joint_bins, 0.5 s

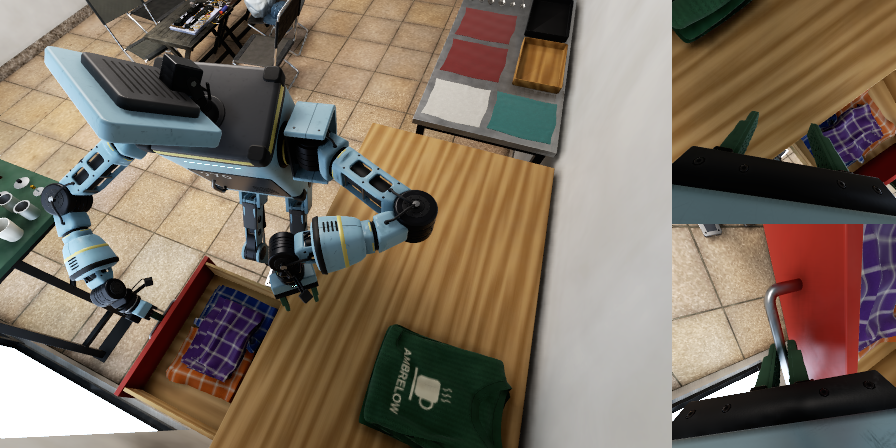R joints 83 49 -96 85 97 -41 -144, 493 -233 707, 8 46 -88, 16 87 47, 12. L joints 118 62 -97 133 75 -89 100, 413 279 965, 23 12 -97, 49 -87 1, 69. Torso joints 438. Base. Camera 661 472 1852, -49 -14 -86, -20 98 -5

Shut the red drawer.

133 116 121 126 122 131 142 0 128 128 128 128 128 128 128 160 128 128 128 128
